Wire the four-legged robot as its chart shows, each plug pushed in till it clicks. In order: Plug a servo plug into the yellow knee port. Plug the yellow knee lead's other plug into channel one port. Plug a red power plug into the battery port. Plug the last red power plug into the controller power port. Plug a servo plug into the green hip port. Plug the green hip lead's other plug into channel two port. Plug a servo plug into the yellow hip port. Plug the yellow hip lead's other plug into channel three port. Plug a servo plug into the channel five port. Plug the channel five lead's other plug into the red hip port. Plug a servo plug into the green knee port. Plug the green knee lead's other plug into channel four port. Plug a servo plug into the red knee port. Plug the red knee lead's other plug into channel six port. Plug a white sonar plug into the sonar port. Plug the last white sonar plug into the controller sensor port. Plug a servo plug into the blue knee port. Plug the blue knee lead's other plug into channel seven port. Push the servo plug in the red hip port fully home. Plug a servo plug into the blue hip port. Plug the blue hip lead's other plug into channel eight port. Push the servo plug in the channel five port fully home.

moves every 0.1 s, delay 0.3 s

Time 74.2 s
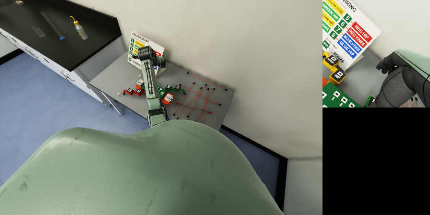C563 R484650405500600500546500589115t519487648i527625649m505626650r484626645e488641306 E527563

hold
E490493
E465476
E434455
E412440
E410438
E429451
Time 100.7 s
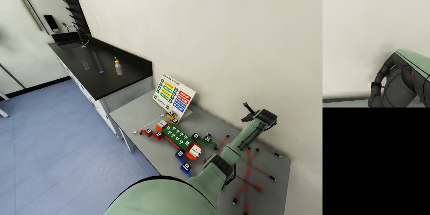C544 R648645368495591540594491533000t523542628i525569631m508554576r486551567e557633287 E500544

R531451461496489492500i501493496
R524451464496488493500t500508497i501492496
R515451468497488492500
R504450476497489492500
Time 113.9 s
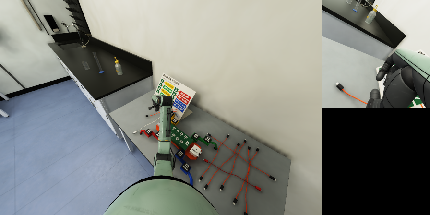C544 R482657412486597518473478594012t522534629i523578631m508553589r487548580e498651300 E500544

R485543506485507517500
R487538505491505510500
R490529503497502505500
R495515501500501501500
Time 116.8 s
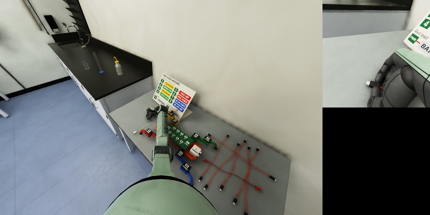C544 R463694419451587494492503600003t522540628i525570630m508553589r487548580e496645307 E500544

Rt501509496i502490496m500500496r500500496
Rt500505498i501494498
R500499500i501495498m500500496r500500497
Rt501506498i501494497m500500496r500500497
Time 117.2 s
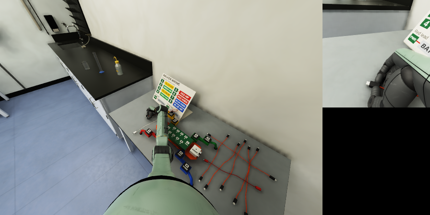C544 R463694419451587494492503600001t522541628i525569630m508553587r487549578e496645307 E500544

Rt501504499i501495498m500500496r500500497
Rm500500496r500501497
Rm500500496r500501497
Rr500501497
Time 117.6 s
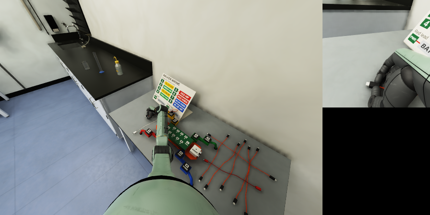C544 R463694419451587493492503600001t522541628i525568630m508553582r487549574e496645307 E500544

Rm500501497r500501497
hold
R501495500
R503487500r500501499
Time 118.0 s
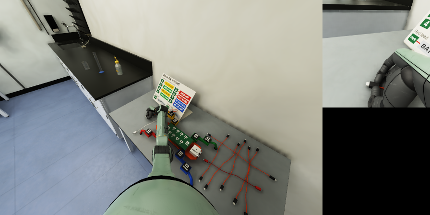C544 R463693419451587493492503600001t522541628i525568631m508553578r487550570e496645307 E500544

R507477499502499499500
R511466497505497496500
R514459493509495492500
R516458489512494488500t500506498i500494497
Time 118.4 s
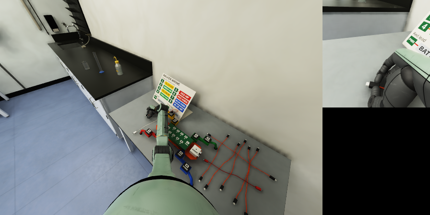C544 R464690419451587494492502600001t522541628i525568631m508554576r486551568e496645307 E500544

R517459486513493485500i501493497
R520459482515491482500t501507497
R523462479517490479500t501508497i501492496
R526469475516491477500
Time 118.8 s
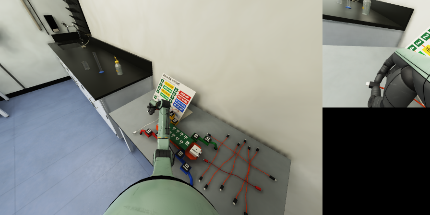C544 R471672416464593505484488598001t522541628i524568631m508554576r486551568e497648303 E500544

R528476473515492477500
R528484472515492476500
R528490471514493475500
R529494470513494474500
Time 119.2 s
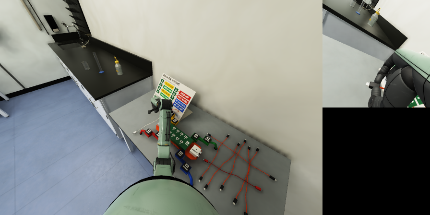C544 R483656407494596527465473590001t522541628i524568631m508554576r486551568e497654295 E500544

R529497470512495474500
R530499469512496473500
R532500467511497472500
R535503464510497472500
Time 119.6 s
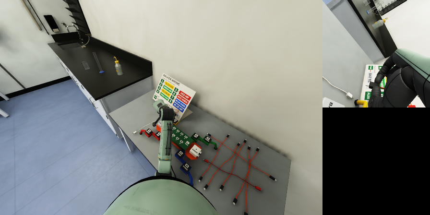C544 R497651395525584547446471579001t522541628i524568631m508554576r486551568e498661281 E500544

R536506464509498474500
R533512469506500480500
R526518477503500488500
R515524488501500494500
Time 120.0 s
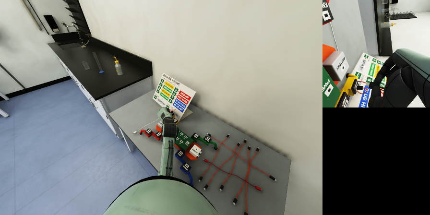C544 R513650380552559562432484572001t522541628i524568631m508554576r486551568e497668260 E500544

R505526496t501507497i501493496
R500517499t501506498i501494497
Rt501503499i501496498
hold
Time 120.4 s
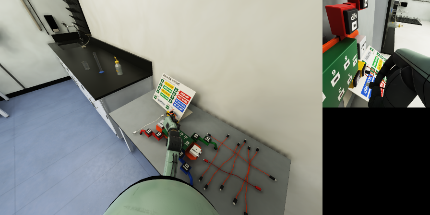C544 R522658372560548564430492571001t522541628i524568631m508554576r486551568e494669242 E500544

Rt501504499m500500501r500500501
R500501501
R500507501502502500500
R500512501503504501500
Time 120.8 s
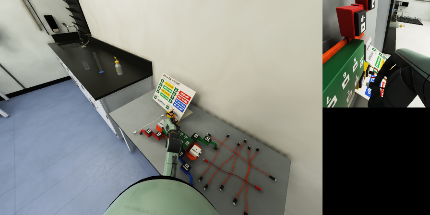C544 R522661372560548564430492571001t522541629i525568631m508554576r486551568e494669240 E500544

R500512500502503501500
R500509499501501500500
R500505500
R500504500m500499501
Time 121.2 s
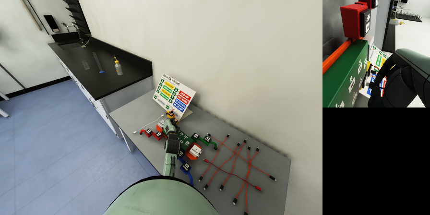C544 R522664372562547563433489574001t522541629i525568631m508554577r486551569e494669238 E500544

R499503500
R500503500
R500503500
hold
